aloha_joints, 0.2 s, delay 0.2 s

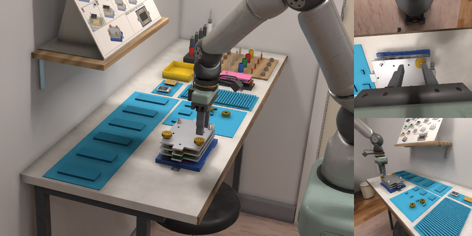R joints -40 28 -55 122 33 46 143, 451 -46 108, 0 0 -100, -2 100 0, 42. Torso joints 535. Camera 67 1387 839, 28 -86 -43, -94 -33 5
[-0.693, 0.485, -0.963, 2.132, 0.568, 0.799, 2.492, 0.38, 0.535]

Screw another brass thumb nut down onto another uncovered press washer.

[-0.321, 0.438, -0.739, 2.065, 0.415, 0.786, 1.577, 0.38, 0.535]
